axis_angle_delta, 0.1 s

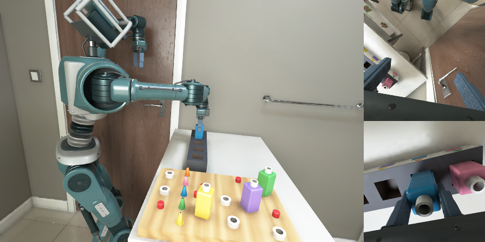R 549 -83 113, 1 0 -100, 55 84 0, 43. L 266 147 427, 0 0 -100, 0 100 0, 110. Base. Camera -46 -980 479, 45 84 -29, 89 -45 7

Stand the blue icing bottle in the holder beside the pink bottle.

right position: 0.0 0.0 -2.2; rotation: 0.00 0.00 -1.00 0.5; gripper: 3.8
left position: 0.0 0.0 0.0
base: 0.0 0.0 0.0
